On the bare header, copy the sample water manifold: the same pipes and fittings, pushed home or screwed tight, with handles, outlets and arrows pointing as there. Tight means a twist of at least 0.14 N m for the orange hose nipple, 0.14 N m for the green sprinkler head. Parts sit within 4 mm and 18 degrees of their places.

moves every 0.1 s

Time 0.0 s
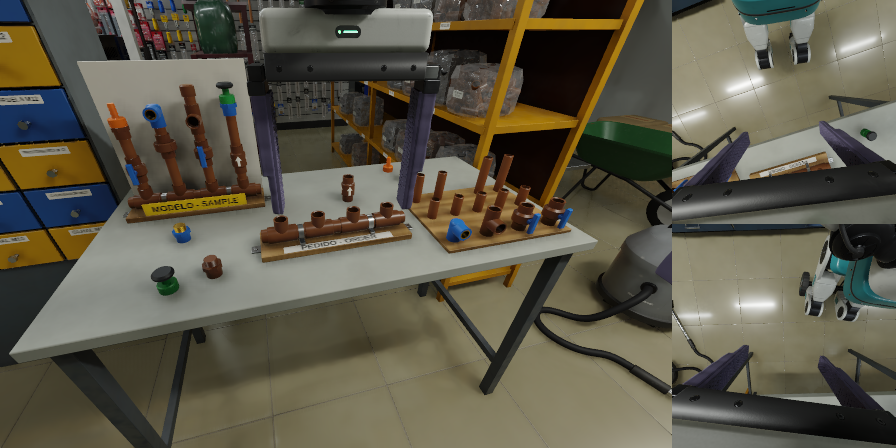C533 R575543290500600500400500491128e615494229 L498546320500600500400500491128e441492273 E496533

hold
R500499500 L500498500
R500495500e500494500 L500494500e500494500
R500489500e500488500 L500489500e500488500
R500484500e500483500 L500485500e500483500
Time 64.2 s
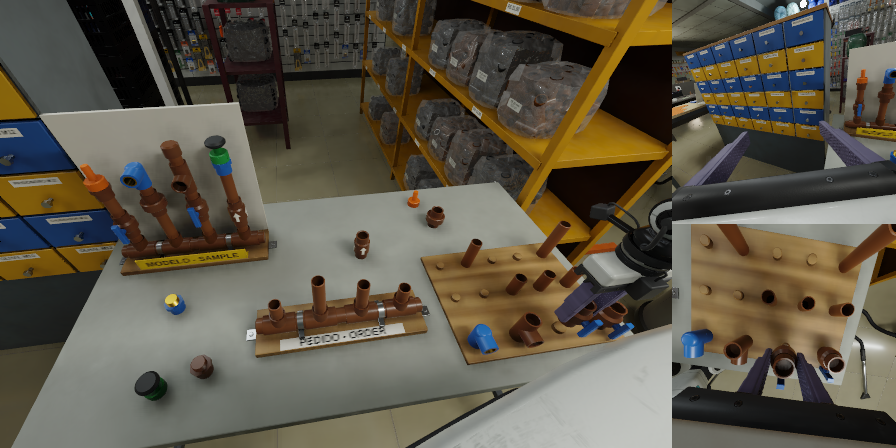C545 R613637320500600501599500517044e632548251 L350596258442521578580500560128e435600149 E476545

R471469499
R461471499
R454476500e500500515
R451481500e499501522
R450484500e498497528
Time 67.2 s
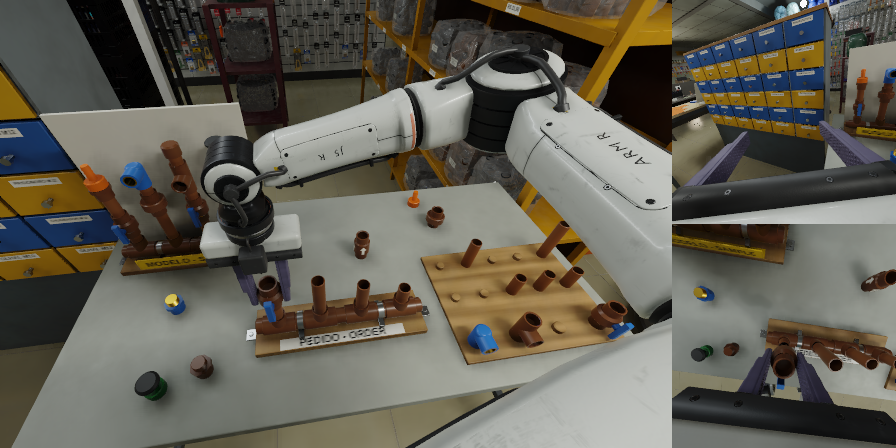C545 R467620316500600500599500517044e540536325 L350596258442521578580500560128e435600149 E476545

R501501500
R501500500
hold
hold
R499503503500499500500
R499506506
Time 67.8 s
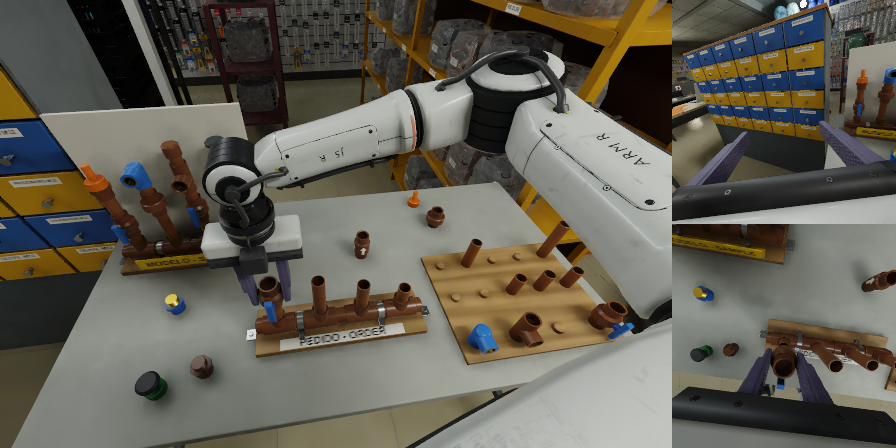C545 R467620317500600500598500517044e540536325 L350596258442521578580500560128e435600149 E476545

R499509505
R500510502
R500511500
R500512500
R500512500
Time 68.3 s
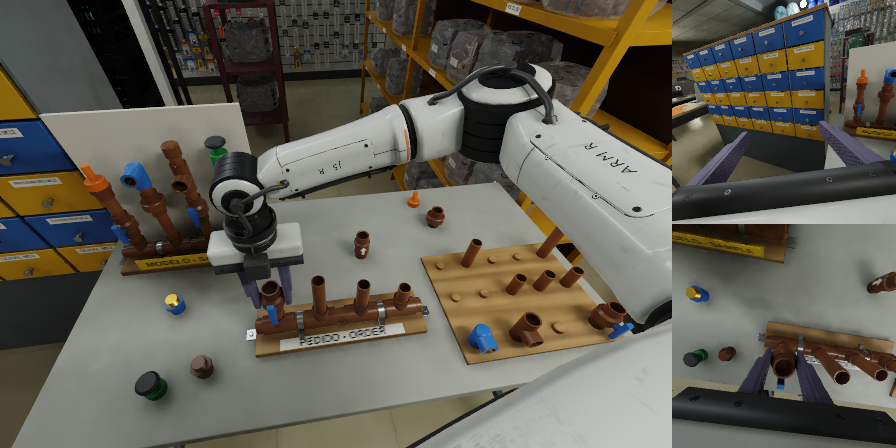C545 R467626318500600500598500518044e540540325 L350596258442521578580500560128e435600149 E476545

R500511500
R500506500
hold
hold
R500503500500500500510
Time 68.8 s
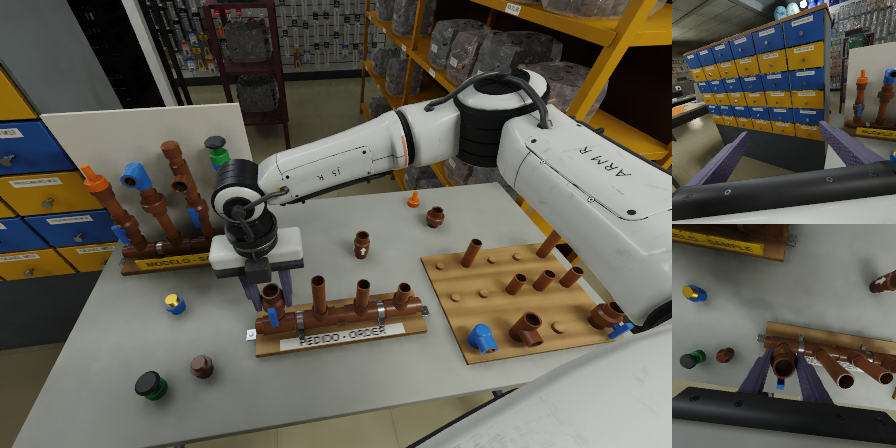C545 R467628318500600501598500518044e539541326 L350596258442521578580500560128e435600149 E476545

R500500500500500500522
hold
hold
hold
hold
hold
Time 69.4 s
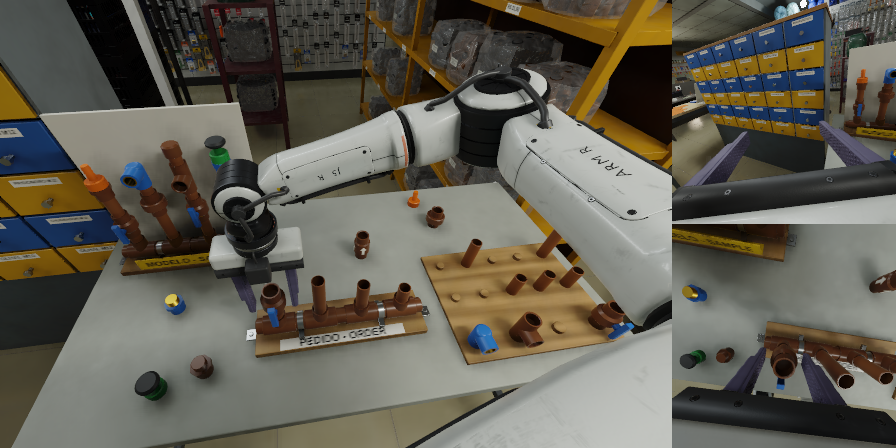C545 R467628318500600500598500518066e539541325 L350596258442521578580500560128e435600149 E476545

R500492500
R500482500
R501472500
R502468501500500500495
R508472509
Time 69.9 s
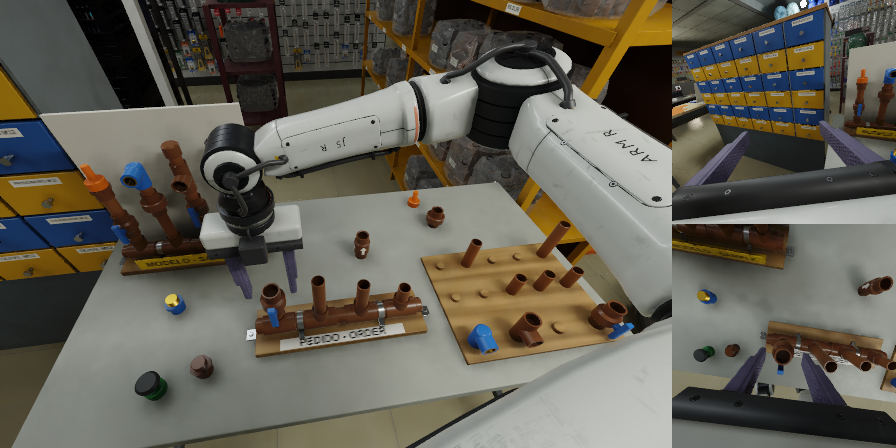C545 R468615319499600501598500518064e541535326 L350596258442521578580500560128e435600149 E476545

R516481519
R525491529
R532499537
R535505540
R535508540
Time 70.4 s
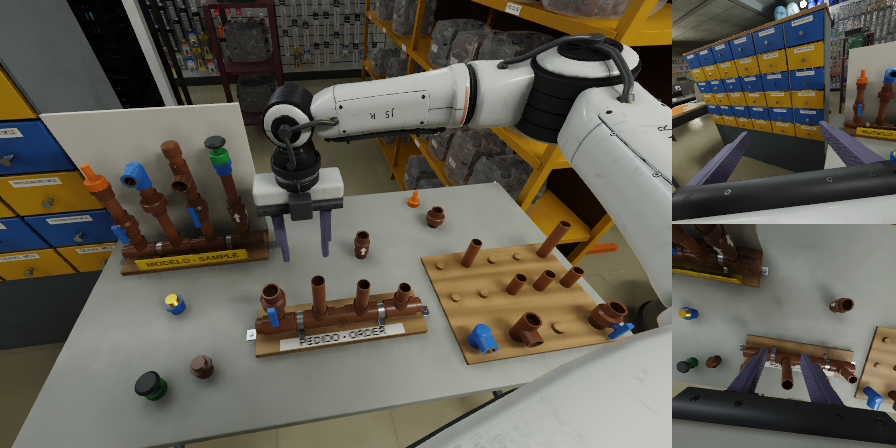C545 R484613337500600500598500518061e556534327 L350596258442521578580500560128e435600148 E476545

R535509540
R535510540
R534512540500501500500
R533514539e514506498
R532518538e511507498
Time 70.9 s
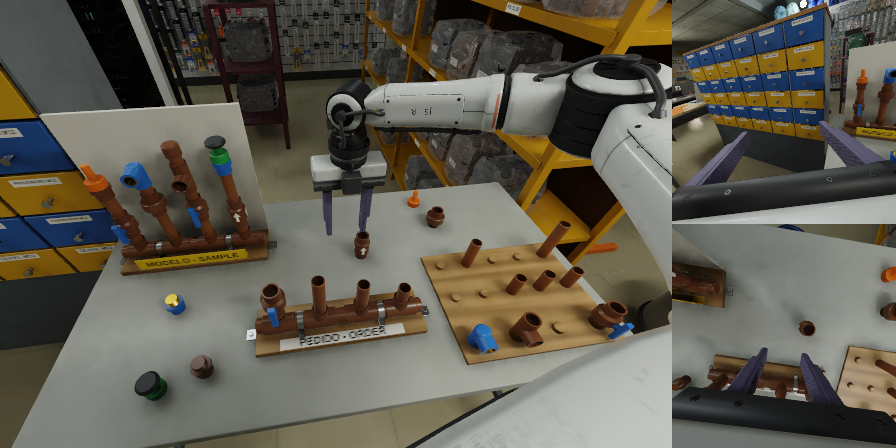C545 R502619360499600500599501517061e568538326 L350596258442521578580500560128e435600148 E476545

R530523535e507511499
R525527528
R517528520
R508522510
R502514503
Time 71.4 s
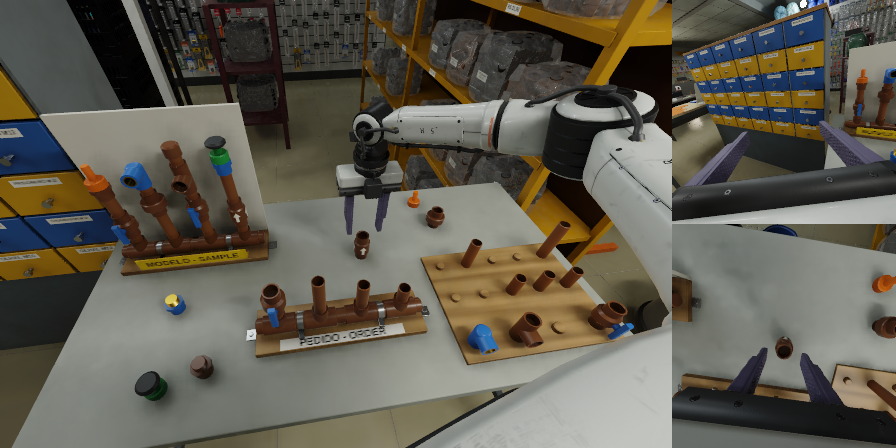C545 R512633371499600500599501517061e569545326 L350596258442521578580500560128e435600148 E476545

R500507501
hold
hold
R500500500
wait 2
R500505500
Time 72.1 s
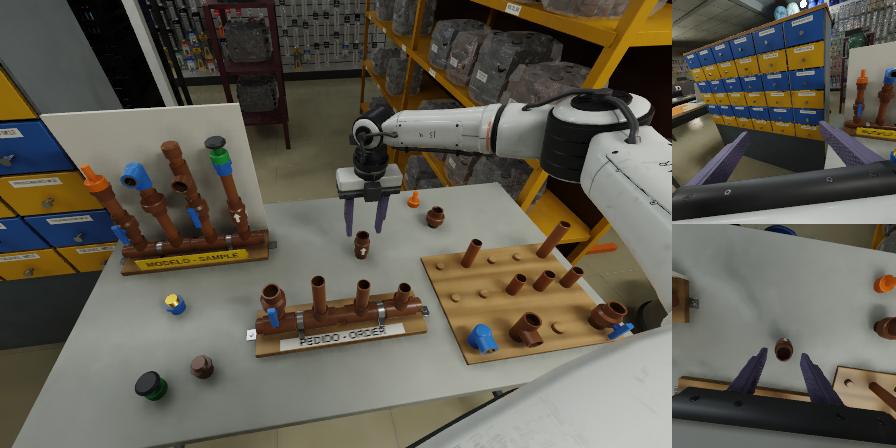C545 R512634371499600500599500517061e568546326 L350596258442521578580500560128e435600149 E476545

R500511500
R500518500
R500523500
R500524500
R499522500500501500500
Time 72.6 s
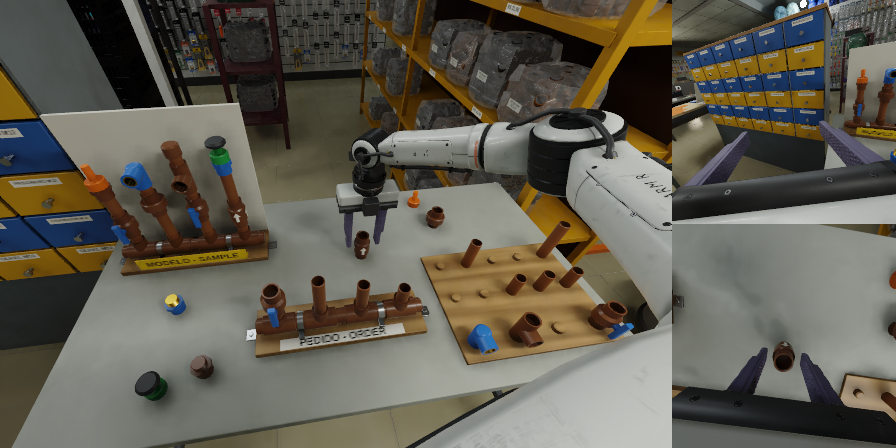C545 R512645371500600500599500517061e566551325 L350596258442521578580500560128e435600149 E476545

R500516500
R500509500
R500504500
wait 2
R500500500500500500460
R500500500500500500460
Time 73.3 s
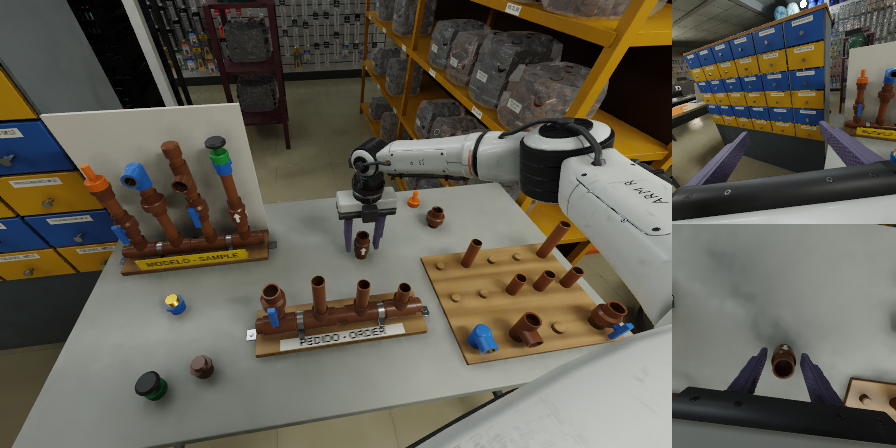C545 R512649371500600500599500516061e564554325 L350596258442521578580500560128e435600149 E476545

R500500500500500500460
hold
R500500500500500500460
R500500500500500500490
R500499500500500500490
R500494500500500500490
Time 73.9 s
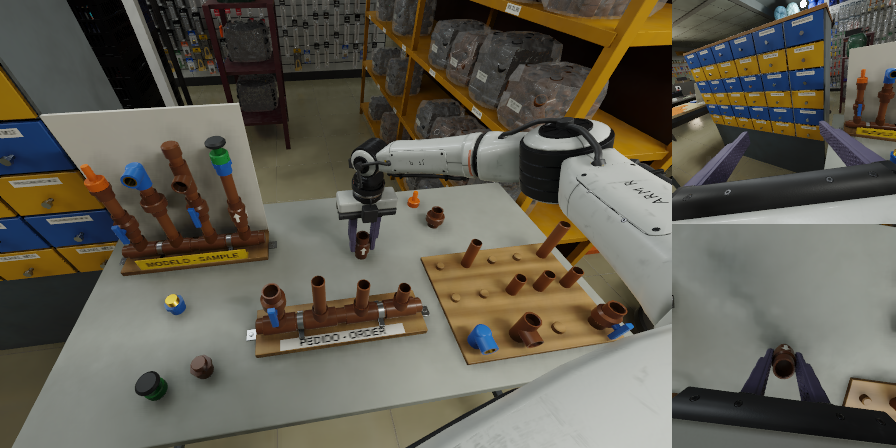C545 R512649371500600500599500516039e564554325 L350596258442521578580500560128e435600148 E476545

R500488500
R500487500
R500489500
R500494500
hold
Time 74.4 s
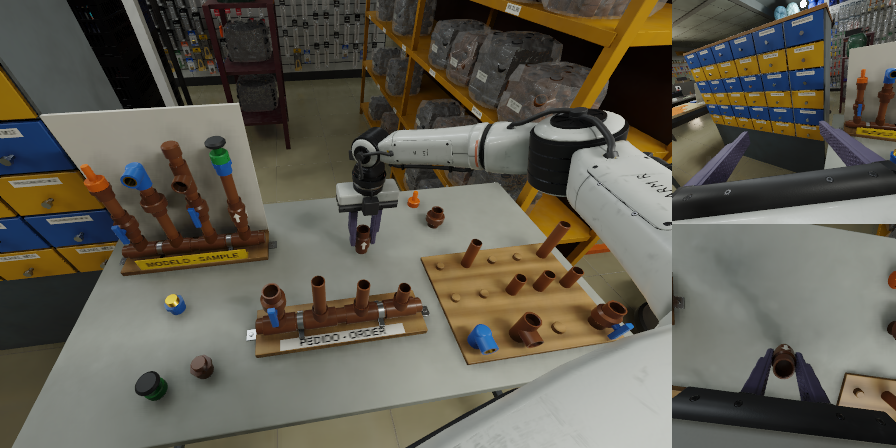C545 R512644371500600500599500516039e566551326 L350596258442521578580500560128e435600148 E476545

hold
R501494498
R502486495
R506478486
R509473476
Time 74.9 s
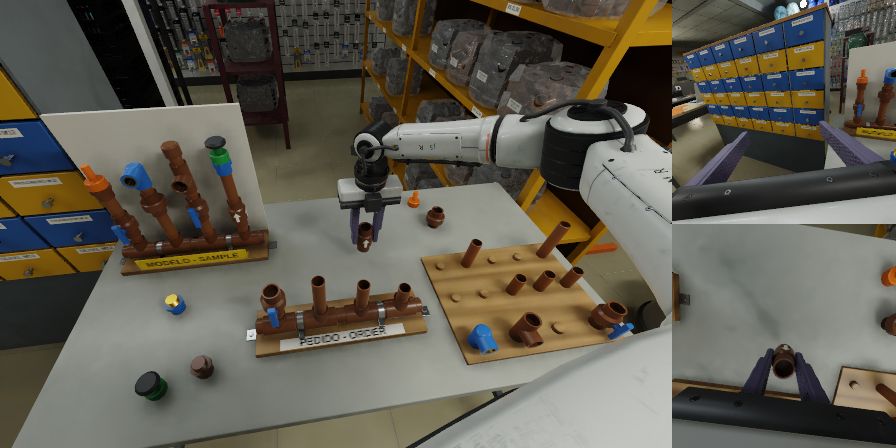C545 R513638368500600500599500516039e571548325 L350596258442521578580500560128e435600148 E476545

R513473468
R514475463e532483490
R516477460e531485487
R516479459e530489486
R516480458e528493485
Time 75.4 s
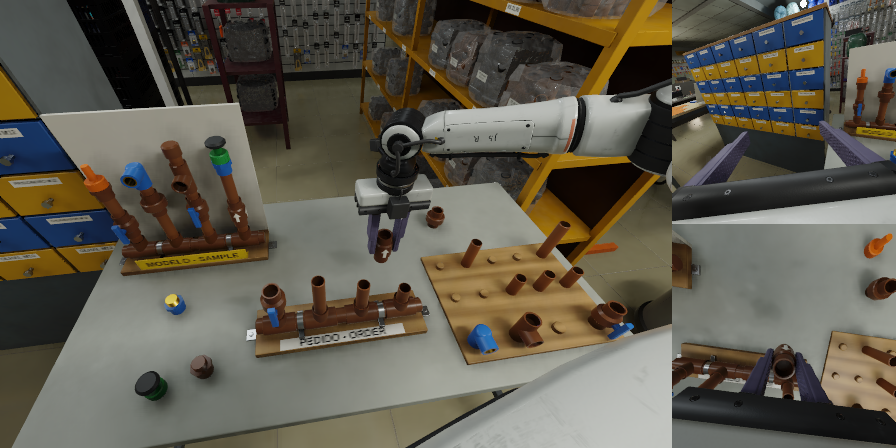C545 R521626351499600501599500516039e589539319 L350597258442521578580500560128e435600148 E476545

R516480460e526492484
R515483462499501499500
R513486465
R511492473
R508498481
